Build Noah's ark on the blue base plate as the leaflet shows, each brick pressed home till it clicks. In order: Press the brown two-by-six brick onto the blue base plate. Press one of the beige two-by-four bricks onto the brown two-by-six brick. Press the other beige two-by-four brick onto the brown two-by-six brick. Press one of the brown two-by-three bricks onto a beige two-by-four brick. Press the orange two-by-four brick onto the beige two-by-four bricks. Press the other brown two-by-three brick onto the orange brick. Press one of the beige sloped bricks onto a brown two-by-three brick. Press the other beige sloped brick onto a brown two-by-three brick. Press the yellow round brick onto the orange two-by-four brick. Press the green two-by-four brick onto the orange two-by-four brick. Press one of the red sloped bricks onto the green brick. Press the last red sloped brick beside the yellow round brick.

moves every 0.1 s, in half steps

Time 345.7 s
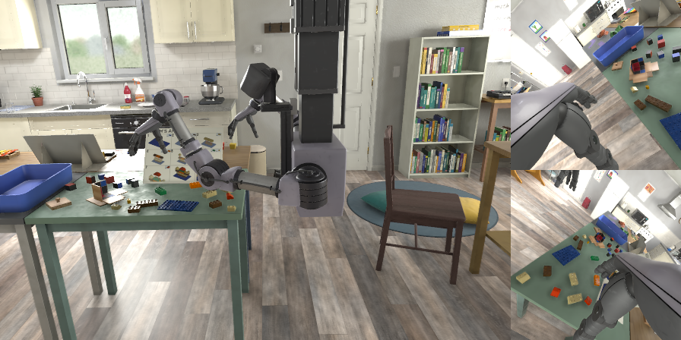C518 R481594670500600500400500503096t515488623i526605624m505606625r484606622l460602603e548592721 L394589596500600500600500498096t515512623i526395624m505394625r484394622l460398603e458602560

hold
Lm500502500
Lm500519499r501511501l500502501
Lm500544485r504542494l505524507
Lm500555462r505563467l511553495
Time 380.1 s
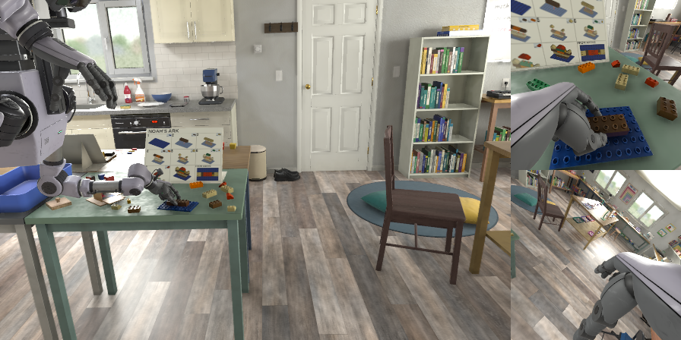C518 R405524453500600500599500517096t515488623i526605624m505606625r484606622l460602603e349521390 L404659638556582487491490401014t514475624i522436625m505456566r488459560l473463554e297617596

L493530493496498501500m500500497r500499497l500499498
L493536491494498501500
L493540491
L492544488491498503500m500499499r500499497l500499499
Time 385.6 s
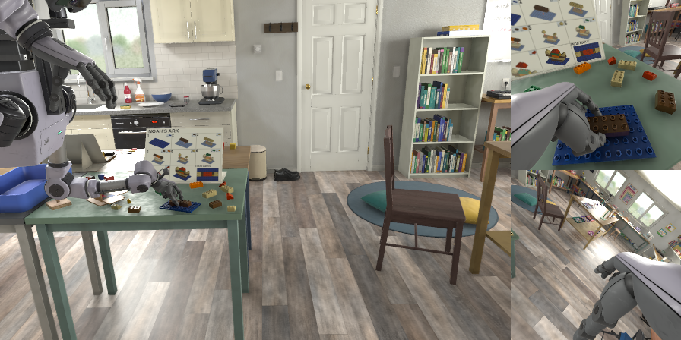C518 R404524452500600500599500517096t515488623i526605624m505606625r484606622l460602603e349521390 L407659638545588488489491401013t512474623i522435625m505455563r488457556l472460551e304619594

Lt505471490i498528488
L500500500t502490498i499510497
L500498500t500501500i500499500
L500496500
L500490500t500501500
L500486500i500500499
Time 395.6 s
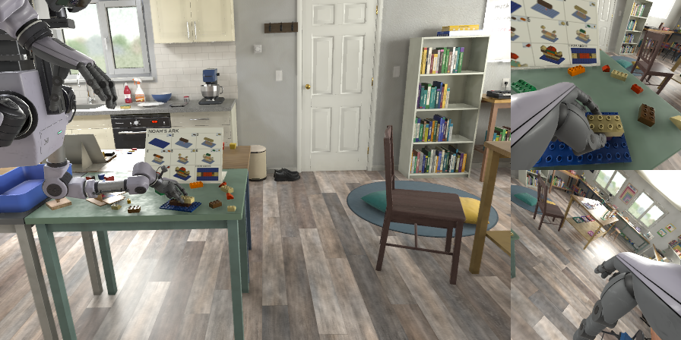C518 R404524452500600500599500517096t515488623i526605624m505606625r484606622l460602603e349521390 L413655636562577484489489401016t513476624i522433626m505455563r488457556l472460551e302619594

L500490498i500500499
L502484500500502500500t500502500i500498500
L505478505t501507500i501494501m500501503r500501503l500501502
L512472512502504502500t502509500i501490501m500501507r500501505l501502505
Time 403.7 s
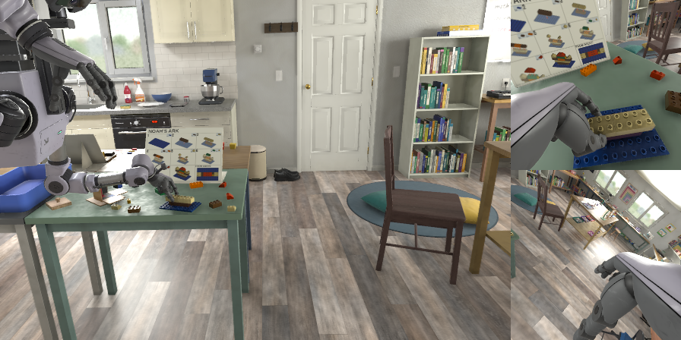C518 R404524452500600500599500517096t515488623i526605624m505606625r484606622l460602603e349521390 L402655641539591486489490401015t513476624i522437625m505455563r488457556l472460551e301617601

L498502500
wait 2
Lt505475493i498524490
L500500500t501493499i499507498
L500498500t500501500i500499500
L500496500
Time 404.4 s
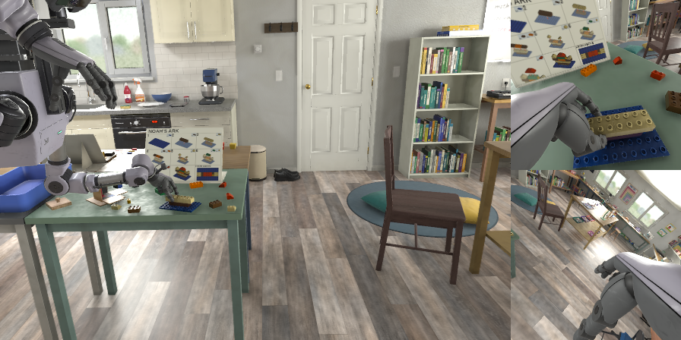C518 R404524452500600500599500517096t515488623i526605624m505606625r484606622l460602603e349521390 L402655641539591486489490401016t513477624i522436625m505455563r488457556l472460551e301617601

L500492500
L500486500t500501500i500500499
L502480498500498500500t500503500i500498500
L506476499500494498500t501506500i501492500m500501504r500501503l500501503
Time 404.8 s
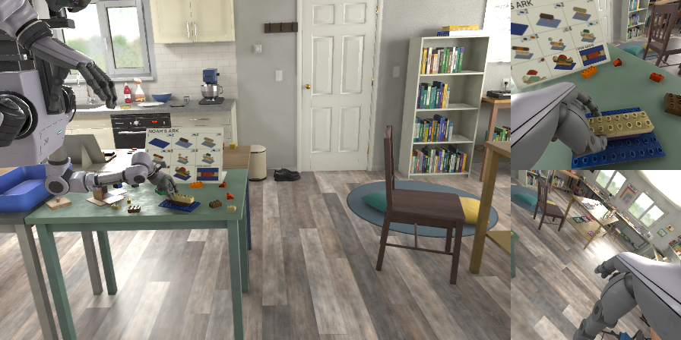C518 R404524452500600500599500517096t515488623i526605624m505606625r484606622l460602603e349521390 L402653641539591487489490401019t512479624i522434625m505455563r488457556l472460551e301617601

L519474497499488496500t502508500i501488500m500500506r500501505l500501504
L527476494499482496500t502508500i501488500m500500506r500501505l500501504
L540482490499476494500t502504500m500500506r500501505l500501505
L546488489501470492500m500501505r500501504l500501504
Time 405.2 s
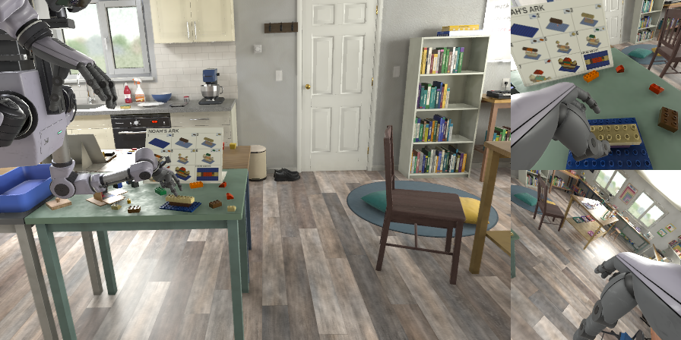C518 R404524452500600500599500517096t515488623i526605624m505606625r484606622l460602603e349521390 L406647640543590491499490401033t514487624i523422625m505455569r488458561l473461555e310620595

L553494489501468492500m500501504r500501504l500501504
L555498487502466490500
L555500487502466490500
L555502487502466490500
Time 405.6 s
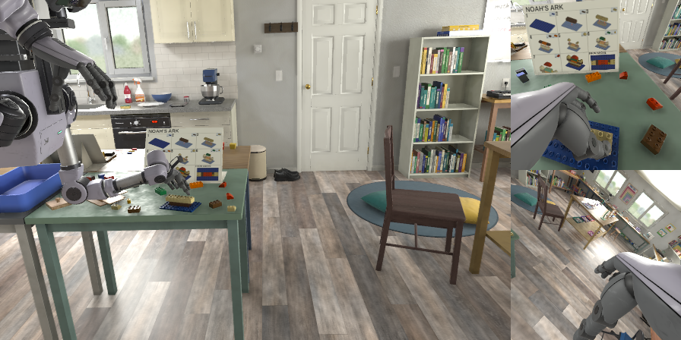C518 R404524452500600500599500517096t515488623i526605624m505606625r484606622l460602603e349521390 L419646638551586504525490404034t515488624i523420625m505456574r489459566l473462559e326621584

L555506487503466492500
L553508487503466492500
L555510487504466490500
L557512487506466491500
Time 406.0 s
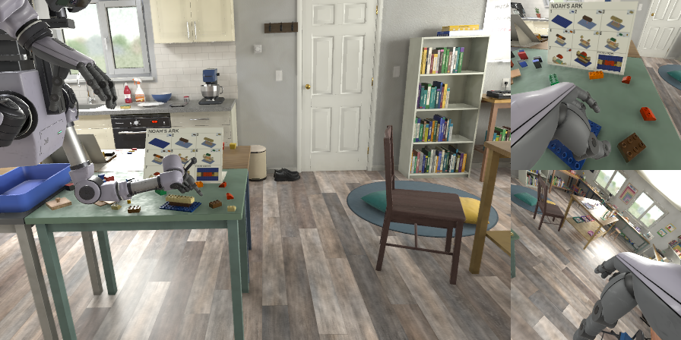C518 R404524452500600500599500517096t515488623i526605624m505606625r484606622l460602603e349521390 L431648635553583519548490413034t515488624i523420625m505456574r489459566l473462559e342619578

L555516487505466493500
L551518488505468493500
L542518491503474494500
L534520491503480494500
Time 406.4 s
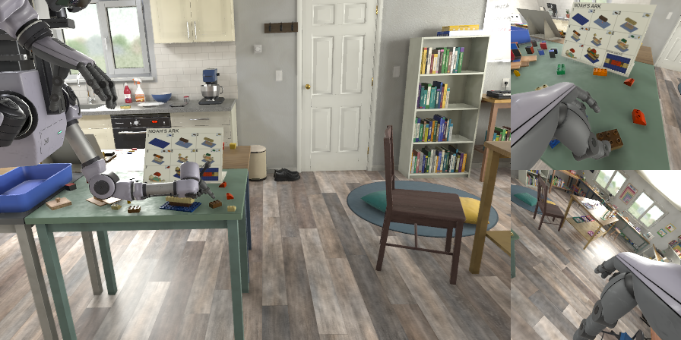C518 R404524452500600500599500517096t515488623i526605624m505606625r484606622l460602603e349521390 L442651633551579535566490426034t515488624i523420625m505456574r489459566l473462559e356614577

L521518495503486496500
L511516498
L504508499500498500500
hold
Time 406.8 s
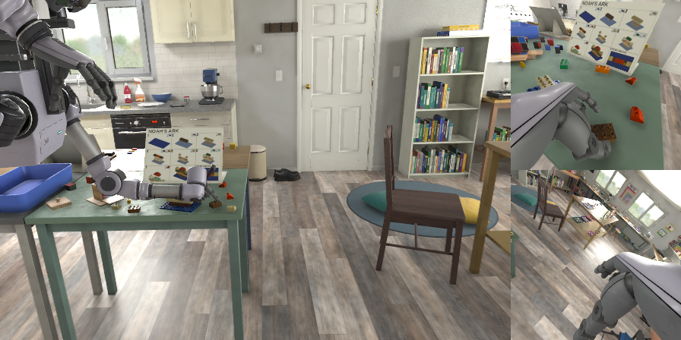C518 R404524452500600500599500517096t515488623i526605624m505606625r484606622l460602603e349521390 L445654633550578539571490430034t515488624i523420625m505456574r489459566l473462559e361612577

L500500500
hold
L500502502t500498500i500502500
L500514500t500495500i500505500
L500526500500498500500
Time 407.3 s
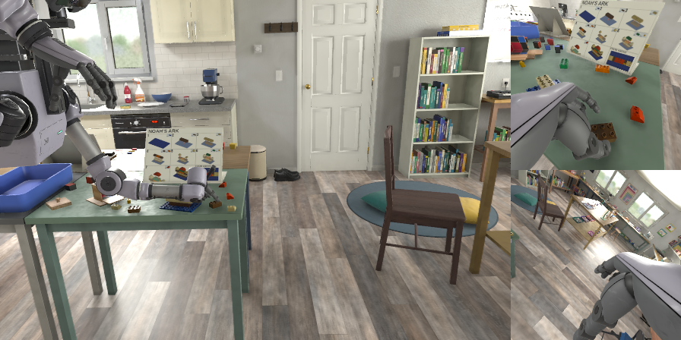C518 R404524452500600500599500517096t515488623i526605624m505606625r484606622l460602603e349521390 L445655633550578539571490430031t515486624i523422625m505456574r489459566l473462559e361612577

L500530500t500496500i500505500
L500528500t500496500i500504500
L498520500i500504500
L500512500t500497500i500504500
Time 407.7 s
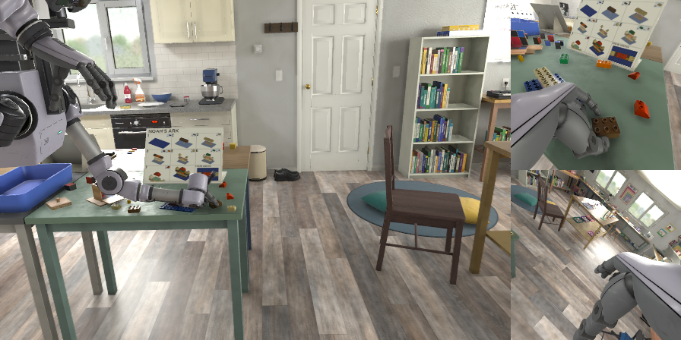C518 R404524452500600500599500517096t515488623i526605624m505606625r484606622l460602603e349521390 L445661633549578539572490431024t515481624i523428625m505456574r489459566l473462559e362611578

L502506500t500497500i500504500
Lt500496500i500504500
Lt500496500i500504500
Lt500496500i500504500
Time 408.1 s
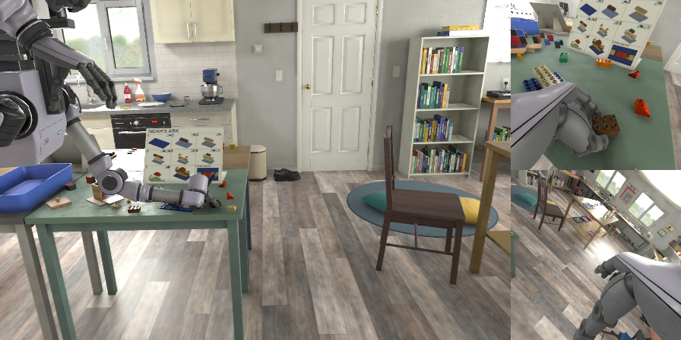C518 R404524452500600500599500517096t515488623i526605624m505606625r484606622l460602603e349521390 L445662633549578539571490431018t515477624i522432625m505456574r489459566l473462559e362611578

Lt499500500i500504500
Lt500497499i500503499
Lt501493499i500506498m500500498r500500498l500500498
Lt501488498i499509497m500500497r500500497
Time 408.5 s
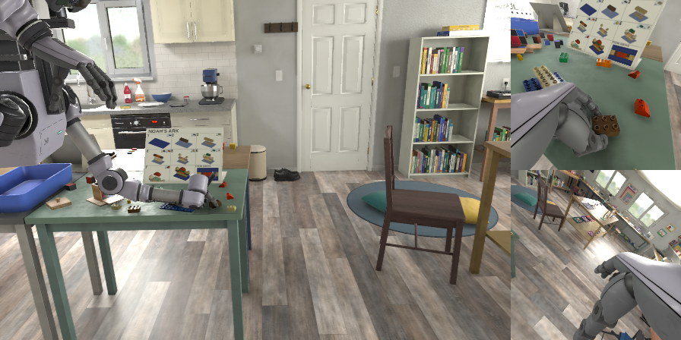C518 R404524452500600500599500517096t515488623i526605624m505606625r484606622l460602603e349521390 L445662633549578539572490431017t515477624i522434625m505456574r489459566l473462559e362611578

L498498500m500500497l500500497
L498486500500502500500t501489498i499510498m500500497r500500497
L498474500500504500500i499511497m500500497r500500497l500500498
L494462501500510500500m500500497l500500498
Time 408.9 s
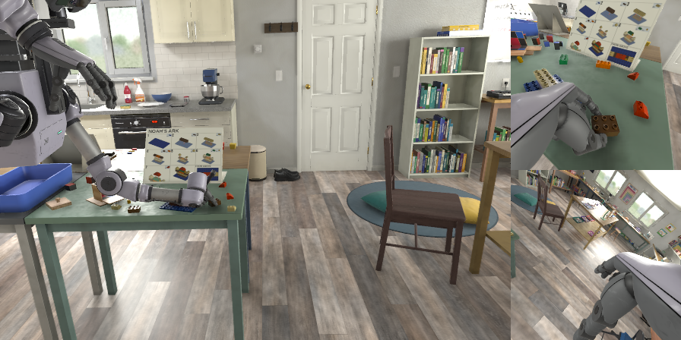C518 R404524452500600500599500517096t515488623i526605624m505606625r484606622l460602603e349521390 L444659633550578539571490430015t514475624i522434625m505456569r489459561l473462556e361612578

L486458502500516500500m500500497r500500497l500500498
L475462504500522500500
L471464505500530500500t503489498m500500497r500499497l500499498
L466472507500534500500
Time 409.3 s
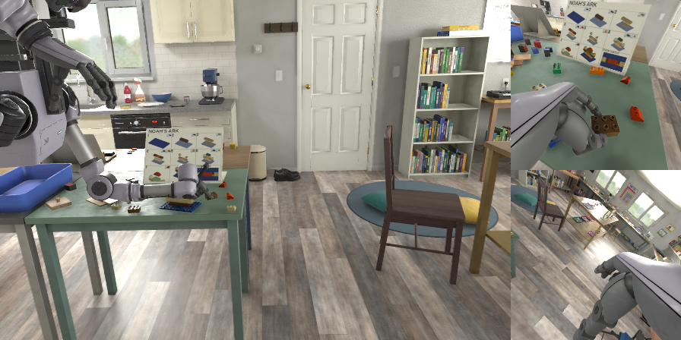C518 R404524452500600500599500517096t515488623i526605624m505606625r484606622l460602603e349521390 L440650633555578530558489419015t514475624i522434625m505456566r488459558l473462554e351616576

L464476506500536500500m500500497r500499498l500499498
L464480506500536500500
L464482506502536500500
L464486506502536498500m500499499r500499499l500499499
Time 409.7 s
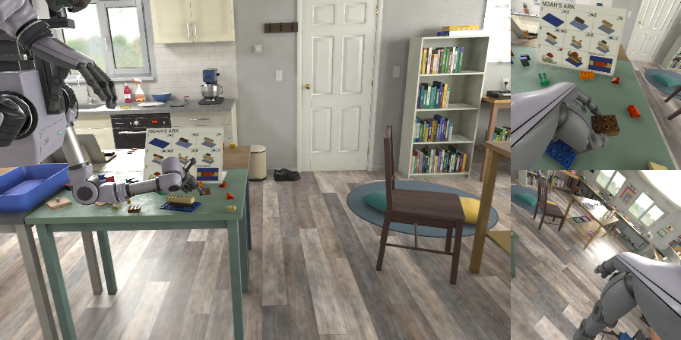C518 R404524452500600500599500517096t515488623i526605624m505606625r484606622l460602603e349521390 L433646634561578514535490407015t515475624i522434625m505456563r488458556l473461552e337620577

L466490507500536498500
L466490507500536500500
L466490507500536500500
L469494505500536500500
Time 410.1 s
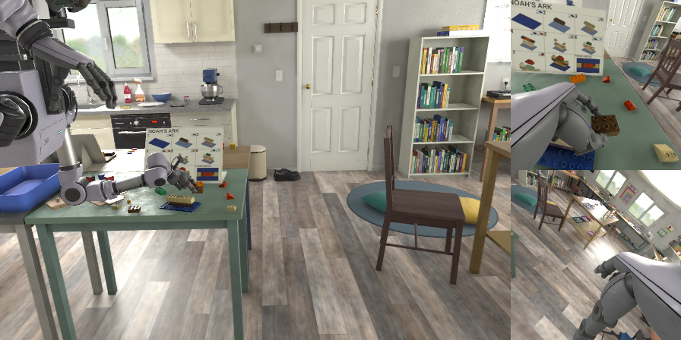C518 R404524452500600500599500517096t515488623i526605624m505606625r484606622l460602603e349521390 L426644634563578497509490401015t515475624i522434625m505455563r488457556l472460551e322621584

L468496507500536500500
L473500506500532500500
L475506504500526500500
L484514501500518500500
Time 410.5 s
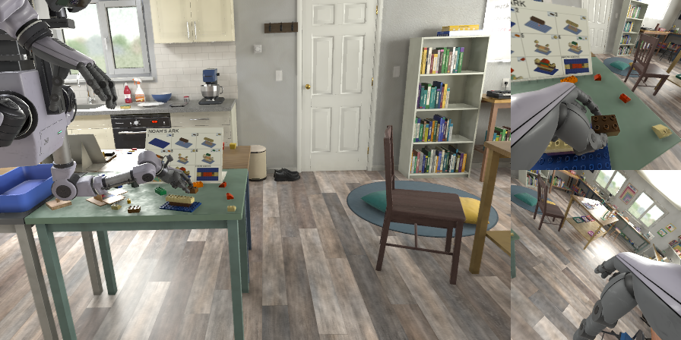C518 R404524452500600500599500517096t515488623i526605624m505606625r484606622l460602603e349521390 L420644635560578483485490402015t515475624i522434625m505455563r488457556l472460551e310620594

L489518502500512500500
L496518501
L498514500
L500508500
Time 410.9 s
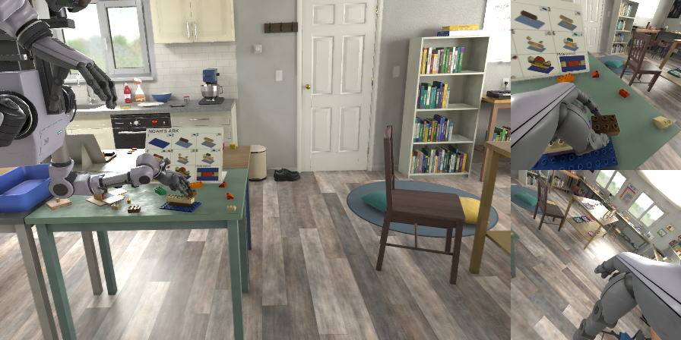C518 R404524452500600500599500517096t515488623i526605624m505606625r484606622l460602603e349521390 L418647635559578480480490403015t515475624i522434625m505455563r488457556l472460551e307619597

hold
hold
hold
L503502496496496499500
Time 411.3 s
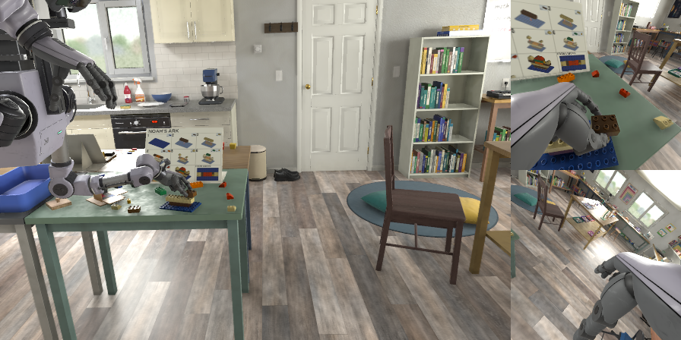C518 R404524452500600500599500517096t515488623i526605624m505606625r484606622l460602603e349521390 L418648635559578480480490403015t515475624i522434625m505455563r488457556l472460551e307619597

L503504494494494499500
L503506494
L500506498498498500500
L500508500
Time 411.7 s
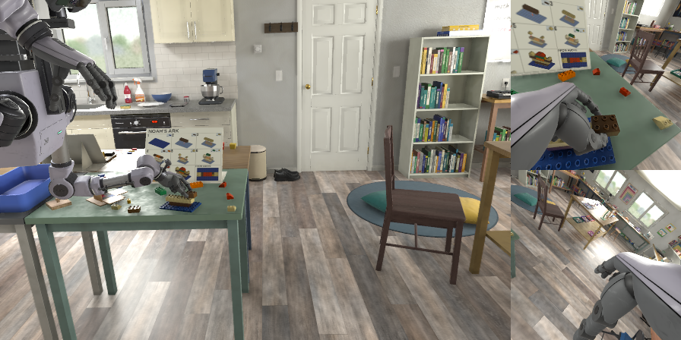C518 R404524452500600500599500517096t515488623i526605624m505606625r484606622l460602603e349521390 L419649634560577479483487402015t515475624i522434625m505455563r488457556l472460551e308620595

L500510500
L500508500
hold
L500504500500500500500
hold
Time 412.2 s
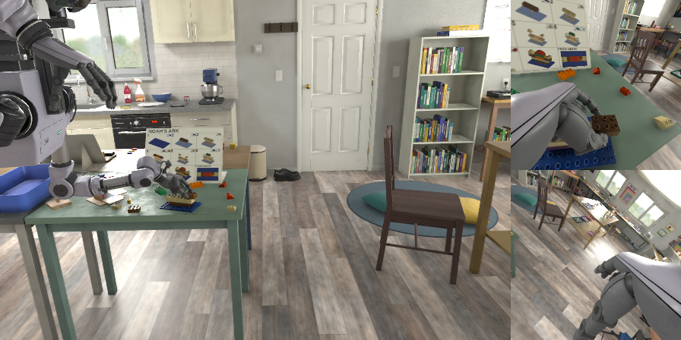C518 R404524452500600500599500517096t515488623i526605624m505606625r484606622l460602603e349521390 L419650634561576479483487402016t515476624i522435625m505455563r488457556l472460551e307620595

hold
L498508498500498500500t502486496i499513496
L496512497500496502500t502478493i498520492m500500501r500500501
L496516497498498502500t502475492i498523491
L494520497t502474492i498524491
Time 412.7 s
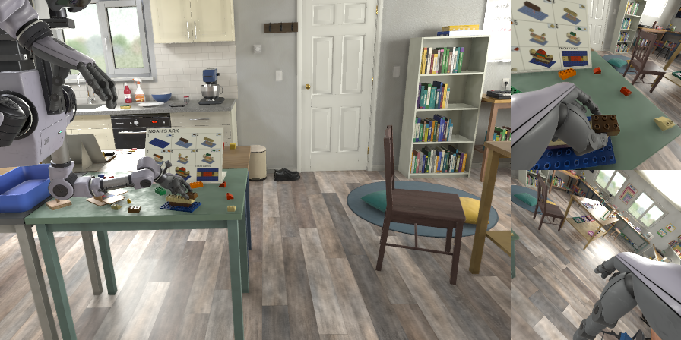C518 R405524452500600500599500517096t515488623i526605624m505606625r484606622l460602603e349521390 L419650634562576480484487402014t515475624i522435625m505455563r488457556l472460551e307620594

L494518497r500500499
Lm500500499
L496506497
L498500500502498502500
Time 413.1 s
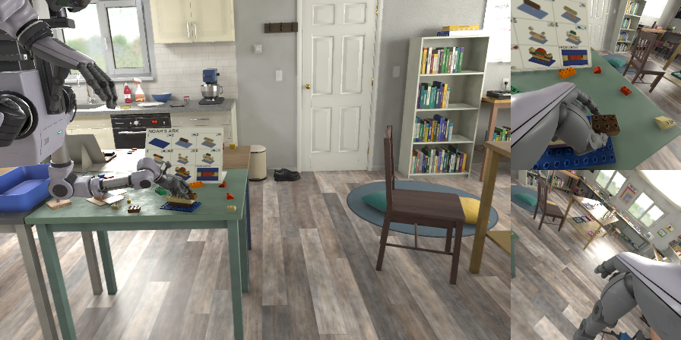C518 R405524452500600500599500517096t515488623i526605624m505606625r484606622l460602603e349521390 L419651634562576480484487402014t515475624i522435625m505455563r488457556l472460551e307620594

L498500500
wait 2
L500500500t502487497i499513496
Lt501500500i500501500
L500498500t500501500i500499500
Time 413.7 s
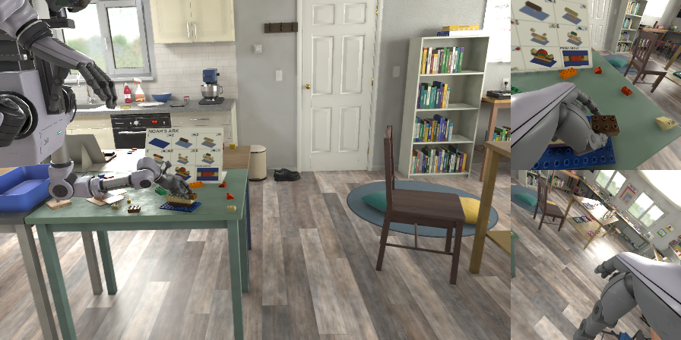C518 R404524452500600500599500517096t515488623i526605624m505606625r484606622l460602603e349521390 L419650634561577481485487402015t514475624i522434626m505455562r488457555l472460551e308620594

L500496500
L500490500t500500499i500499500
L500484500t500501500
L500478500t500505500i500495500m500500501r500500501
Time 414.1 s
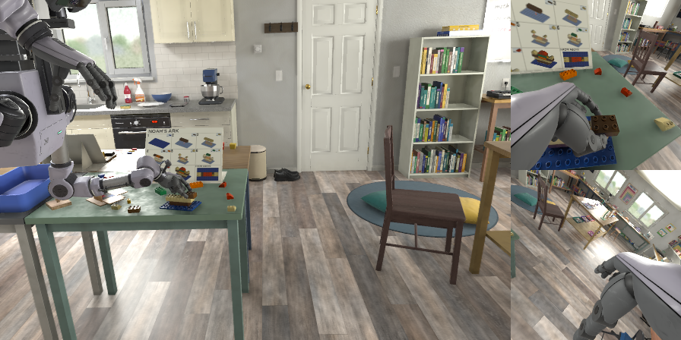C518 R404524452500600500599500517096t515488623i526605624m505606625r484606622l460602603e349521390 L419649634561577481485487402018t514477624i522432626m505455562r488457555l472460551e308620594

L500472500t501508501i501491500m500501505r500502505l500501504
L500466500t501510500i501489500m500502507r500503506
L502464500t501507500m500502508r500502507l500501505
L502468500m500500506r500501506l500501504
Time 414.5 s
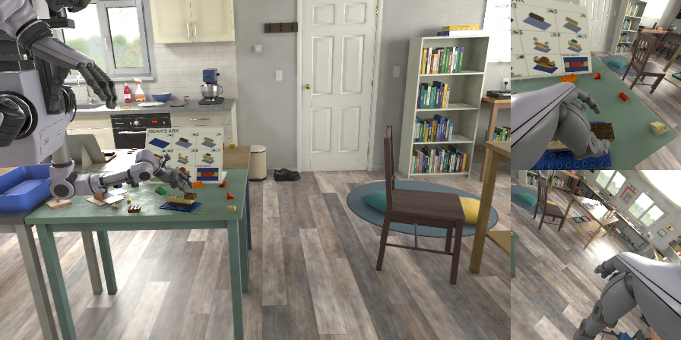C518 R404524452500600500599500517096t515488623i526605624m505606625r484606622l460602603e349521390 L419643634561577481485487402030t515485624i523423626m505457568r489460561l473461555e308620595

L500474500t500501500m500499504r500500504l500501504
L498486500m500499503
Lr500500501
L500500500
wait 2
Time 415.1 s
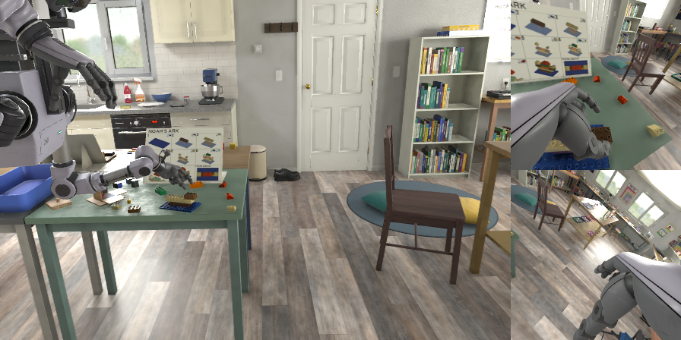C518 R404524452500600500599500517096t515488623i526605624m505606625r484606622l460602603e349521390 L419638634561577481485487402034t515488624i523421626m505456574r489460566l473462559e309620596

B502498506
B507494516
B512489529
B517485540
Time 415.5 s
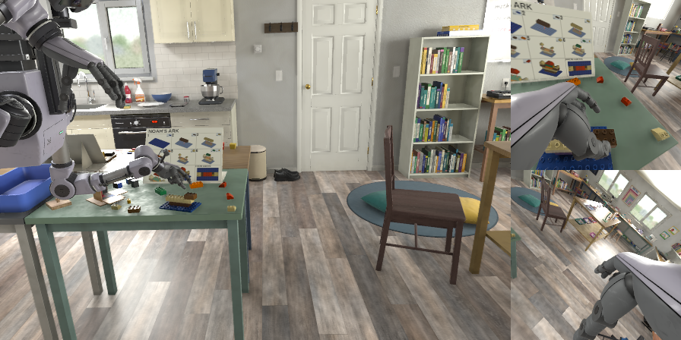C518 R411524454500600500598500521096t515488623i526605624m505606625r484606622l460602603e358521389 L417638637562577483489487401034t515488624i523421626m505456574r489460566l473462559e309620594

B520482550
B524479560
B528477568
B531475573
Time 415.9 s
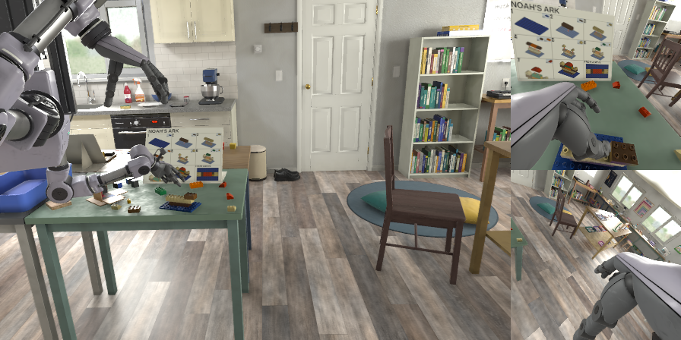C518 R433524464500600500593500537096t515488623i526605624m505606625r484606622l460602603e392521391 L408638644564577494506487401034t515488624i523421626m505456574r489460566l473462559e309620584

B532474576
B533474578
B533473580
L502500500500500500500 B533473578
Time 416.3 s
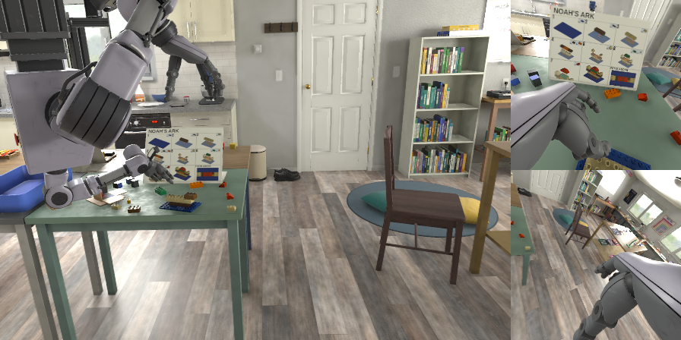C518 R461524483500600500582500558096t515488623i526605624m505606625r484606622l460602603e438521403 L395638654564576509529487405034t515488624i523421626m505456574r489460566l473462559e313620572

B531474574
B529477569
L500500502 B526479564
B522482553
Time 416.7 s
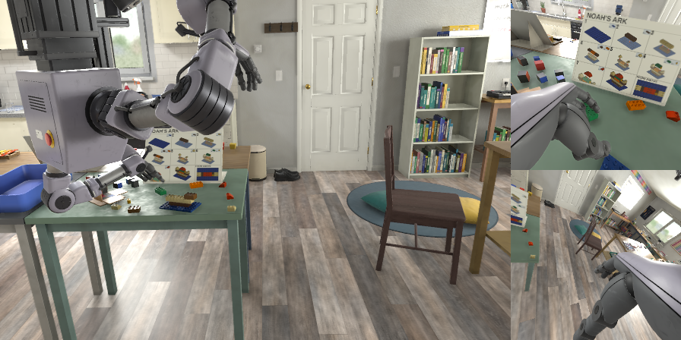C518 R482524506500600500568500573096t515488623i526605624m505606625r484606622l460602603e475521422 L382638659561576522547487413034t515488624i523421626m505456574r489460566l473462559e318620562

B518484545
B513488533
B509492523
B504496511
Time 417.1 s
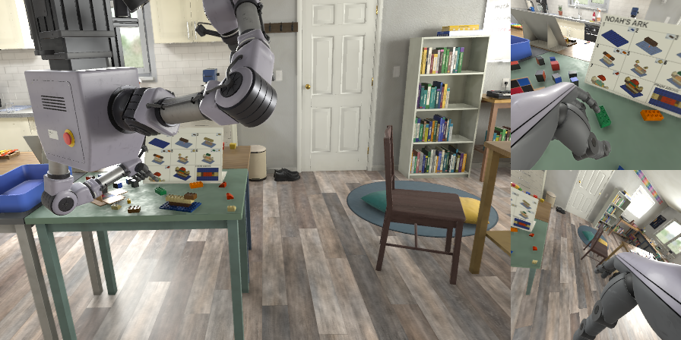C518 R490524518500600500560500580096t515488623i526605624m505606625r484606622l460602603e493521435 L375638660558576528556487418034t515488624i523421626m505456574r489460566l473462559e322620557

hold
hold
hold
hold
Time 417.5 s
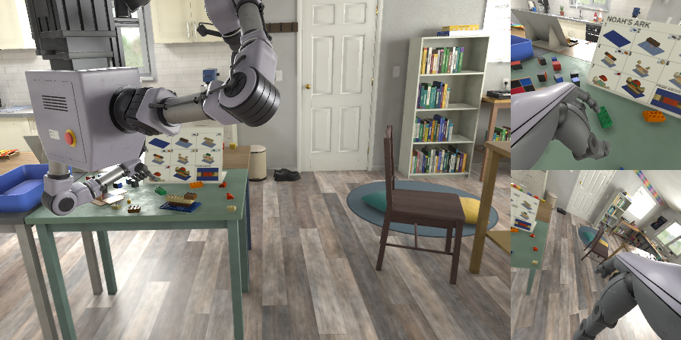C518 R490524519500600500559500580096t515488623i526605624m505606625r484606622l460602603e494521436 L374638660558577528557487419034t515488624i523421626m505456574r489460566l473462559e322620557

hold
L516498515
L534496530500502500500
L551494547502504498500
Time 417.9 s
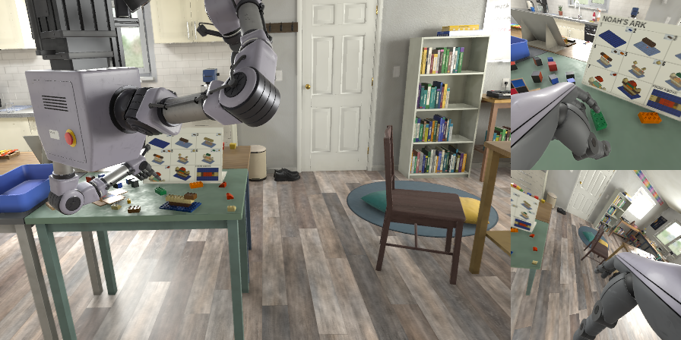C518 R490524519500600500559500580096t515488623i526605624m505606625r484606622l460602603e494521436 L379638664558576528556487418034t515488624i523421626m505456574r489460566l473462559e326620559

L558498554502506498500
L567502562502506498500
L568504564502506498500
L570510566502504498500
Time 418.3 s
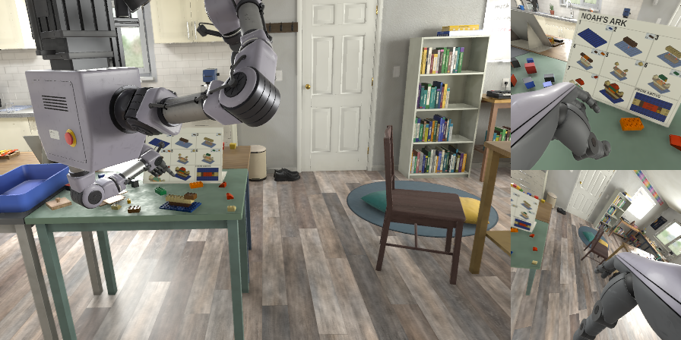C518 R490524519500600500559500580096t515488623i526605624m505606625r484606622l460602603e494521436 L393639678560575526552487416034t515488624i523421626m505456574r489460566l473462559e340620571

L568516564502504498500
L570524564502506498500
L567528562502506498500
L560534557502504498500
